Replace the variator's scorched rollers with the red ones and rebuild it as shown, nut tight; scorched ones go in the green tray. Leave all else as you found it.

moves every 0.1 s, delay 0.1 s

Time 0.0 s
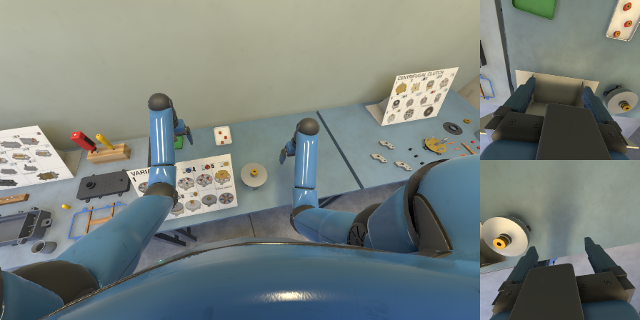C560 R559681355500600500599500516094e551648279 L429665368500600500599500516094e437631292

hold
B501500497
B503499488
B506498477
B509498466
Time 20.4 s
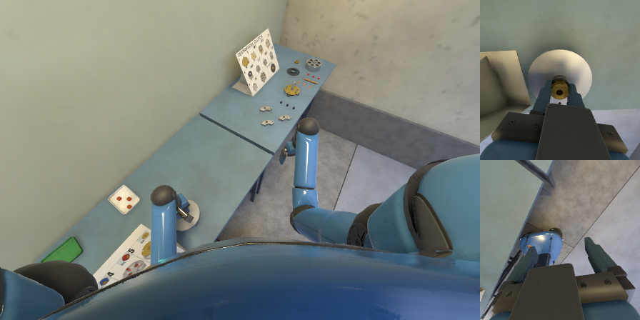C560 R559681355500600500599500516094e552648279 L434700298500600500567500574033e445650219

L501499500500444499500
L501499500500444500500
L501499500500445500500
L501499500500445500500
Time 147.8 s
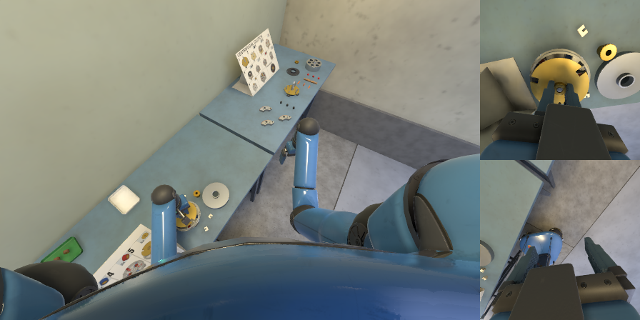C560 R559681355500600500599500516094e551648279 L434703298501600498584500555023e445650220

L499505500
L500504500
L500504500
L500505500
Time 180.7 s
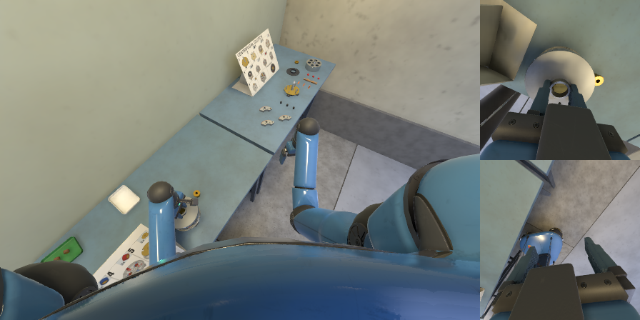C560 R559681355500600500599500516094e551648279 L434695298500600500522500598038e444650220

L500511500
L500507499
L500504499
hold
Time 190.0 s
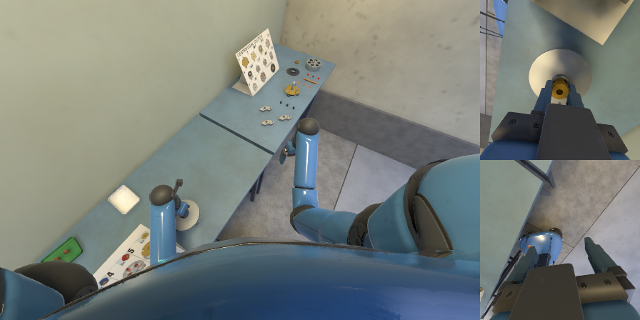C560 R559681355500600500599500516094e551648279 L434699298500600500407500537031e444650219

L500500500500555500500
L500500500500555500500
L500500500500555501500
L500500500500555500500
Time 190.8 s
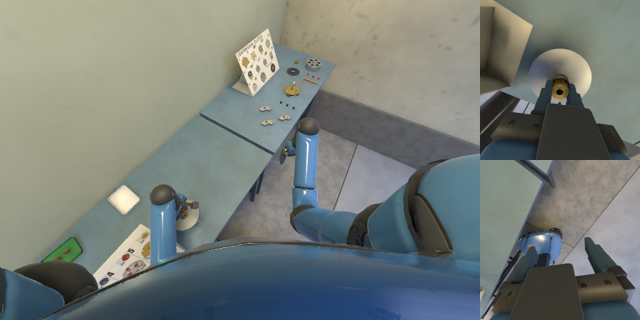C560 R559681355500600500599500516094e551648279 L434699298500600500546500589031e444650219

L500500500500555500500
L500500500500556500500
L500500500500556500500
L500500500500555500500
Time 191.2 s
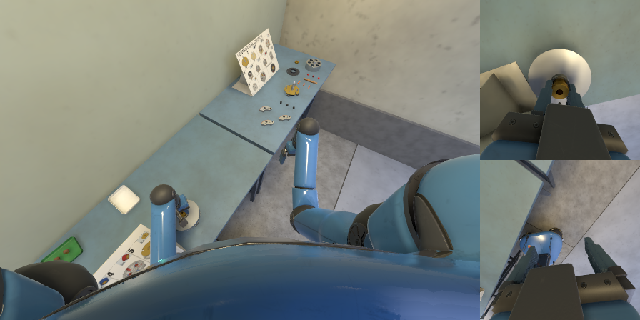C560 R559681355500600500599500516094e551648279 L434699298500600500597500525031e444650219

L500500500500555500500
L500500500500551500513
L500500500500532500500
hold
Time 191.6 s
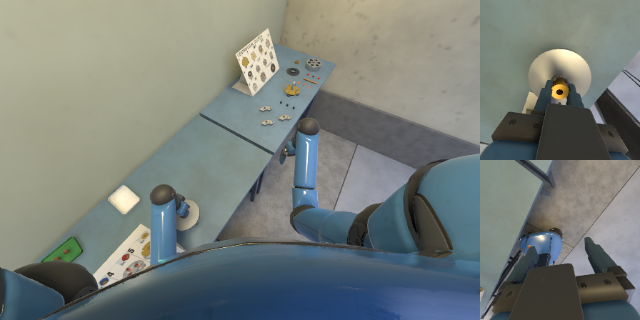C560 R559681355500600500599500516094e551648279 L434700298500600500587500451031e444650219

L500500500500502500500
L500500500500496500500
L500500499500476500500
L500500499500456500500
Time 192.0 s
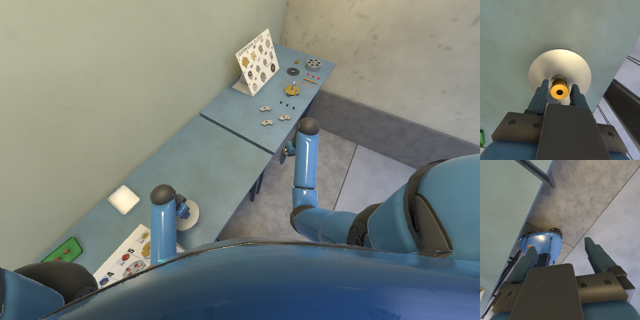C560 R559681355500600500599500516094e551648279 L434700298500600500586500449044e444650219

L500500500500447500500
L500500500500445500500
L500499500500445500500
L500499500500445500500
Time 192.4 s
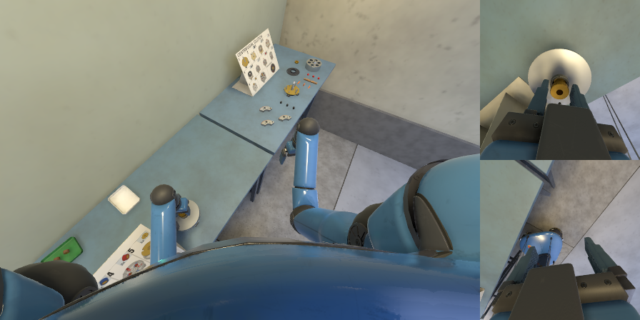C560 R559681355500600500599500516094e551648279 L434700298500600500595500531044e444650219

L500500500500444500500
L500500500500444500500
L500500500500445500500
L500500500500445500500
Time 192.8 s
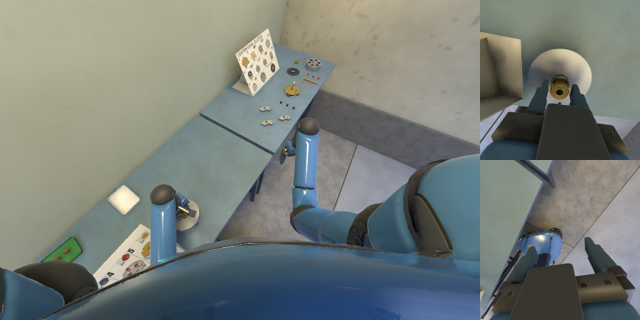C560 R559681355500600500599500516094e551648279 L434700298500600500549500587044e444650219

L500500500500445500500
L500499500500445500500
L500499499500445500500
L500500500500445500500
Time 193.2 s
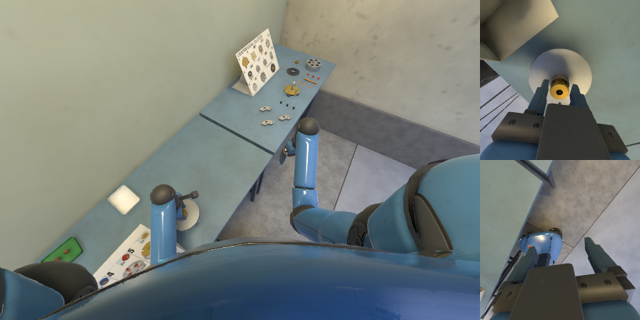C560 R559681355500600500599500516094e551648279 L434700298500600500458500591044e444650219

L500500500500445500500
L500500500500449500476
L500500499500468500500
hold
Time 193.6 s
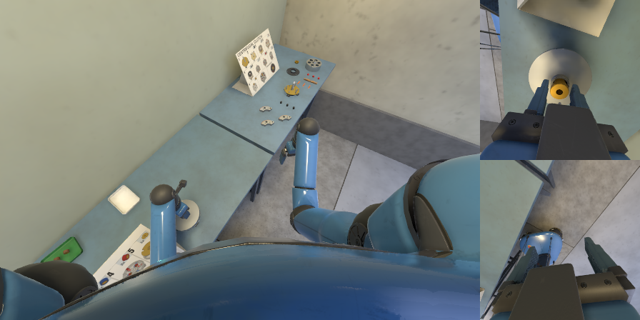C560 R559681355500600500599500516094e551648279 L434700298500600500407501536044e445650219

hold
hold
hold
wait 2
L500500500500523501500
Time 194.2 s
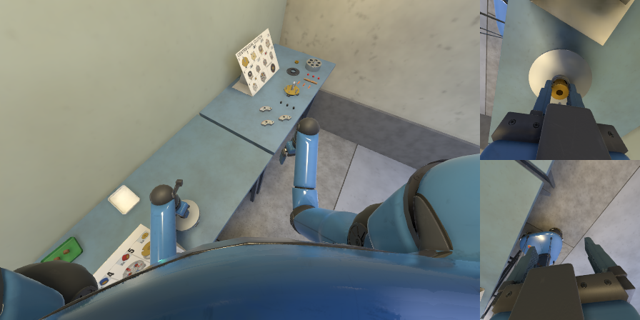C560 R559681355500600500599500516094e551648279 L434700298500600500405501532032e445650219

L500500500500547501500
L500500500500555500500
L500500500500555500500
L501500500500555500500
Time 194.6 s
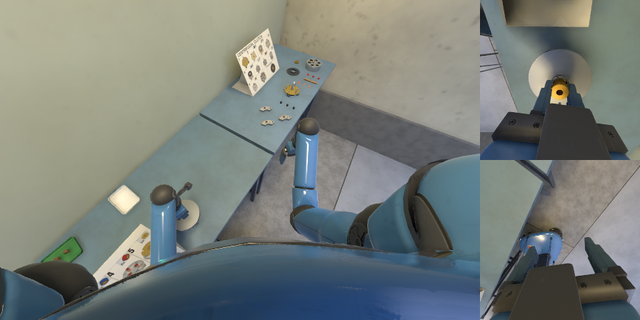C560 R559681355500600500599500516094e552648279 L434700298500600500437500578031e445650219

L501500500500555500500
L501500500500555500500
L501500500500555500500
L501500500500555500500
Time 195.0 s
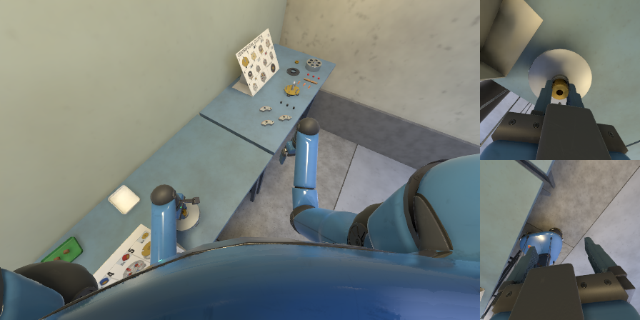C560 R559681355500600500599500516094e552648279 L434700298500600500516500599031e445650219

L500500500500556500500
L500500499500555500500
L500500499500555500500
L500500499500555500500
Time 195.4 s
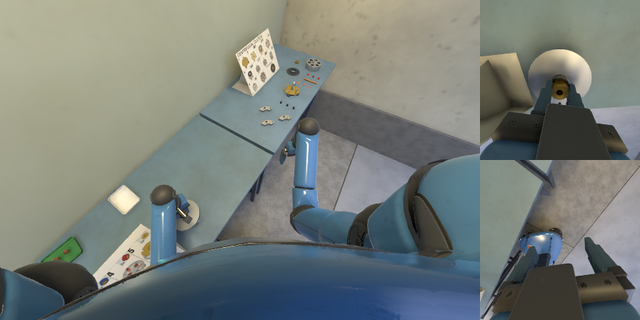C560 R559681355500600500599500516094e551648279 L434700298500600500589500545031e444650219

L500500499500555500500
L500500499500555500500
L500500499500552500513
L500499499500532500500
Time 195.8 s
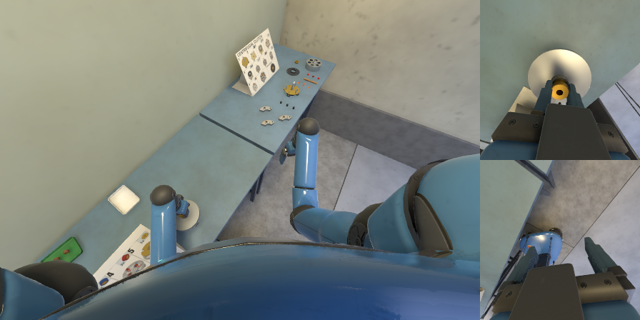C560 R559681354500600500599500516094e551648279 L434700298500600500593500464031e444650219

L500499499500511500500
hold
hold
L500500500
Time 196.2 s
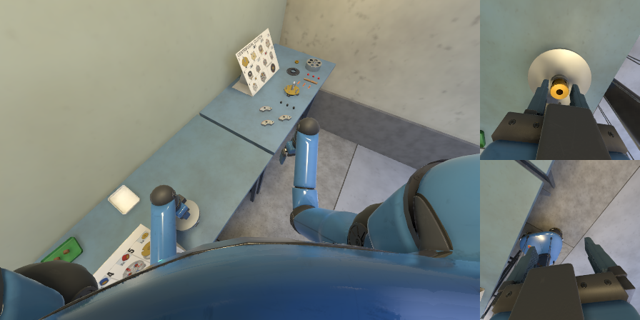C560 R559681355500600500599500516094e551648279 L434700298500600500585500447044e445650219

L500500501500496500500
L500500501500476500500
L500500500500456500500
L500500500500447500500
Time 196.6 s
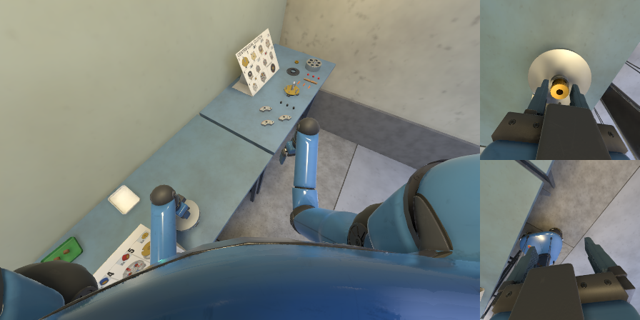C560 R559681355500600500599500516094e551648279 L434700298500600500595500470044e444650219

L500500500500445500500
L500499500500445500500
L500499499500445500500
L500500500500445500500
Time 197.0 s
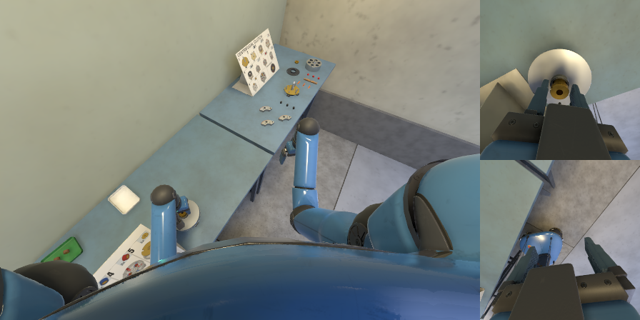C560 R559681355500600500599500516094e551648279 L434700298500600500591500541044e444650219

L500500500500445500500
L500500500500445500500
L500500500500445500500
L500500500500445500500
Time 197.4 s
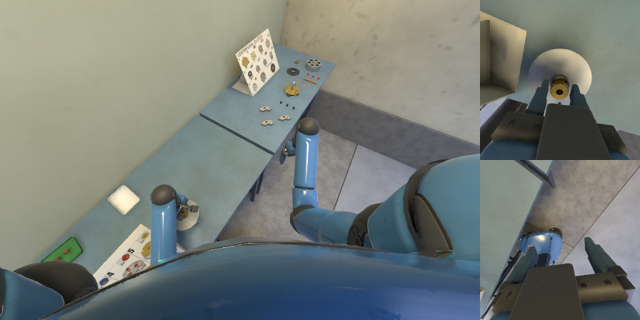C560 R559681355500600500599500516094e551648279 L434700298500600500530500595044e444650219

L500499499501445500500
L500499499501445500500
L500500500500445500500
L500500500500445500500
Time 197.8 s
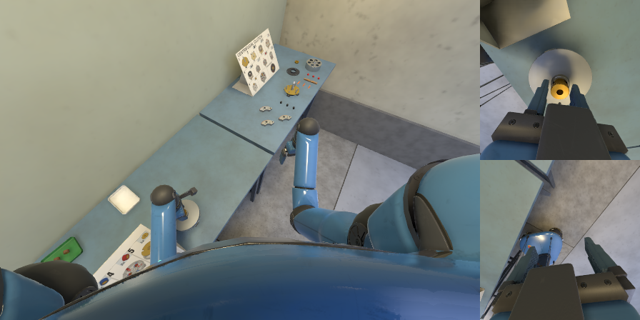C560 R559681355500600500599500516094e551648279 L434700298500600500440500580044e444650219

L500500500500449500476
L500500500500468500500
L500500500500489500500
hold
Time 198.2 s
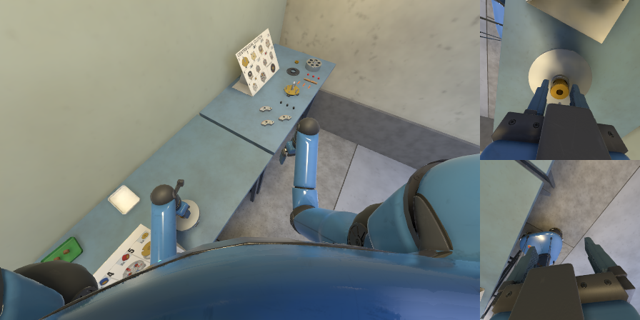C560 R559681355500600500599500516094e551648279 L434700298500600500406500534044e444650219

L500500500500500500500
hold
hold
hold
L500500500500523500500
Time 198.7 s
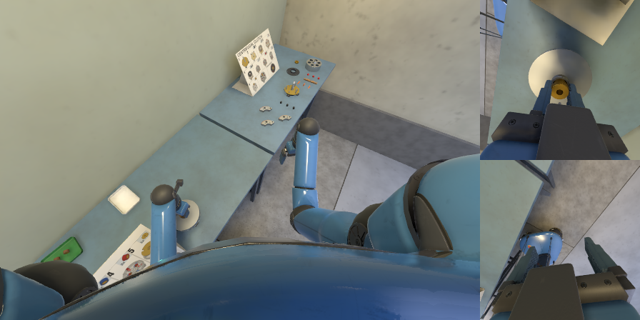C560 R559681355500600500599500516094e551648279 L434700298500600500405500532033e444650219

L500500500500547500500
L500500500500555500500
L500500500500555500500
L500500500500555500500
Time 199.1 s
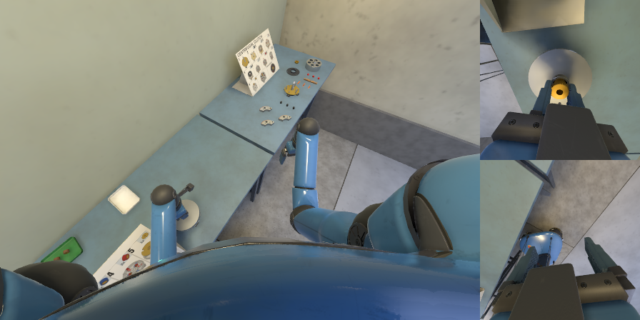C560 R559681355500600500599500516094e551648279 L434700298500600500454500589033e444650219

L500500500500555500500
L500500500500555500500
L500500500500555500500
L500500500500555500500
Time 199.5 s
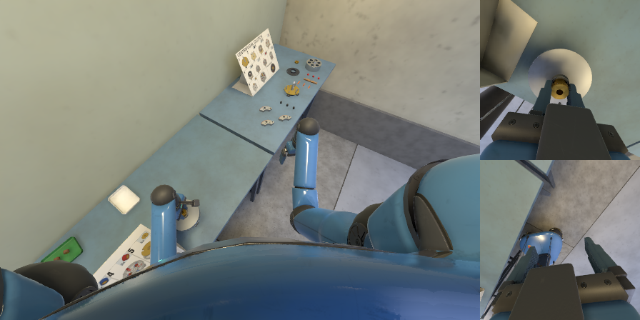C560 R559681355500600500599500516094e551648279 L434700298500600500526500597033e444650219

L500500500500556500500
L500500500500556500500
L500500500500555500500
L500500500500555500500
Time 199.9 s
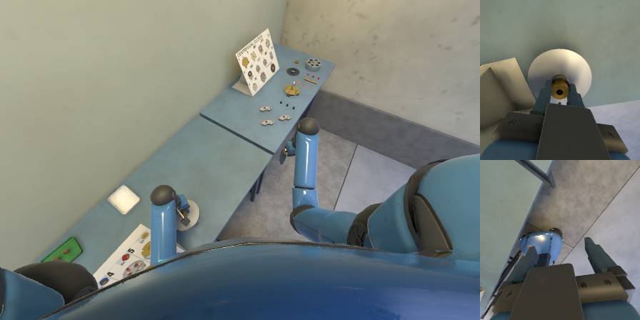C560 R559681355500600500599500516094e551648279 L434700298500600500590500544033e444650219

L500500500500555500500
L500500500500555500500
L500500500500551500511
L500500500500532500500
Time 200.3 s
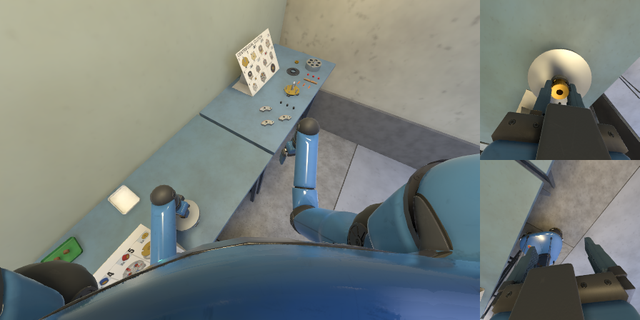C560 R559681355500600500599500516094e551648279 L434700298500600500593500464033e445650219

hold
hold
L500499500500500500500
hold
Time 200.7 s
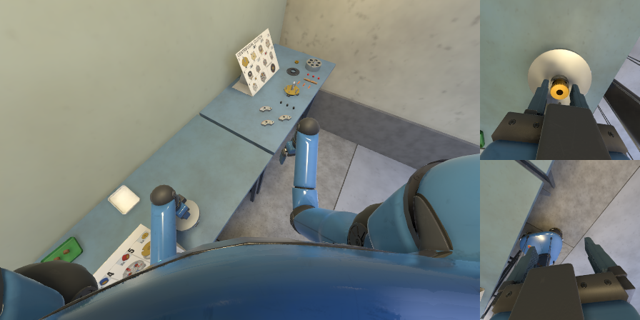C560 R559681355500600500599500516094e551648279 L434700298500600500585500447044e445650219

L500500500500496500500
L500500500500476500500
L500500499500456500500
L500500499500447500500
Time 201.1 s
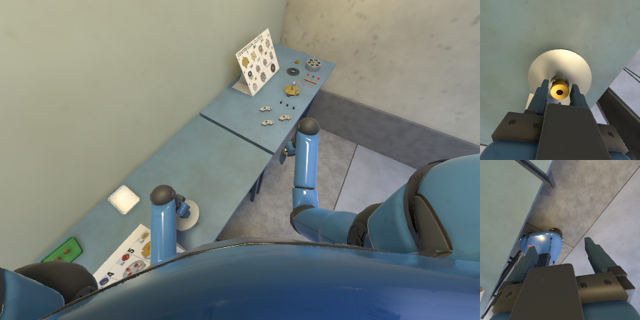C560 R559681355500600500599500516094e551648279 L434700298500600500598500479044e445650219

L500500500500445500500
L500499500500445500500
L500499500500445500500
L500500500500445500500
